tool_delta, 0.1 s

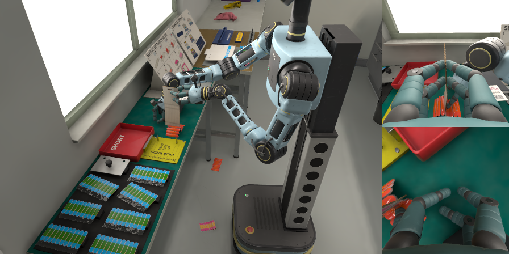R -176 861 1198, -28 95 -14, -63 -7 77, 12, tips 18 2 126, 19 30 131, -19 -4 121, -19 -86 120. L -95 668 1125, -93 21 30, 31 0 95, 0, tips 19 6 129, 19 -5 129, -19 -3 130, -19 8 130. Base. Camera 1675, -2 60 80, 100 3 0

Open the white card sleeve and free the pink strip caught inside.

R497500509494500499499t500500500i500500500m500500500r500513508 L502500500500501500500t499474481i501539464m501535470r500460466 B500500500
